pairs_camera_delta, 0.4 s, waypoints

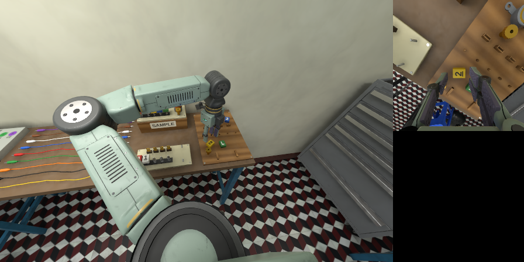R 61 20 599, -1 69 73, 70 -52 50, 46. Base. Head -7 47. Camera 516, 0 -68 -73

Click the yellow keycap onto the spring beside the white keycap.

position x=+2 y=+29 z=+32 rotation rx=+0.4 ry=+0.4 rz=-0.2 | base forward=+0 left=+0 turn_left=+0.0 | head pan=+0.0 tilt=-0.1
